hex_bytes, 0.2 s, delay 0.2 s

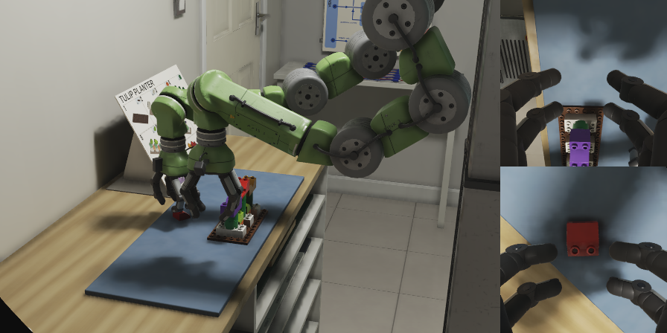R -171 680 1576, 1 100 1, 59 0 -80, 42, tips 18 -29 130, 18 29 131, -18 29 130, -18 -29 130. L -71 592 1358, 0 100 1, -96 0 26, 42, tips 18 29 146, 18 -29 146, -18 -29 146, -18 29 146. Base. Camera 724, 0 34 94, 100 -1 0

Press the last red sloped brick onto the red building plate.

8067FD7FF800800800AB38008008008008008008008008008008008007F97FE7FE800800800AAA800800800800800800800800800800800800800800800
